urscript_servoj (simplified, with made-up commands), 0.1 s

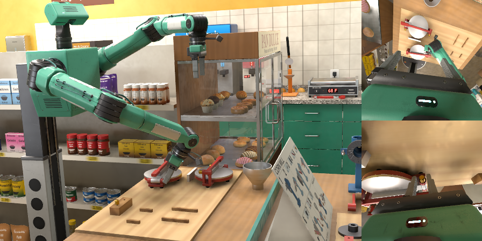R joints 73 23 -105 68 -76 85 42, 562 -154 53, -49 -1 -87, 3 -100 0, 26. L joints 117 -4 -115 48 127 -90 47, 701 -58 488, 0 0 -100, 0 -100 0, 110. Torso joints 817. Camera 1130 -1971 651, -26 95 -18, 97 25 -5
right: servoj([1.2715, 0.3999, -1.8373, 1.1900, -1.3297, 1.4879, 0.7290])
right: rq_move(194)
left: servoj([2.0383, -0.0760, -2.0030, 0.8447, 2.2170, -1.5647, 0.8152])
left: rq_move(0)
set_torso([0.817])

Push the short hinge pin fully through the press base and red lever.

right: servoj([1.3161, 0.4293, -1.8359, 1.2382, -1.3546, 1.4975, 0.7017])
right: rq_move(106)
